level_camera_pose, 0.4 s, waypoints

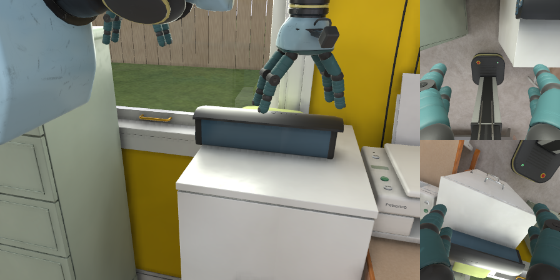R 149 166 551, 0 100 2, -99 0 -15, 112, tips 19 -66 131, 19 66 131, -19 66 131, -19 -66 131. L -160 92 774, 0 100 0, 96 0 -26, 112, tips 19 66 131, 19 -66 131, -19 -66 131, -19 66 131. Camera 383, 0 40 92, 100 0 0
R537542388500600502401500485112t500500500i500500500m500500500r500500500 L460523443500600500596500474112t500500500i500500500m500500500r500500500

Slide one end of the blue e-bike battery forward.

R532548394500600503407501463112 L457523443500600500596500474112
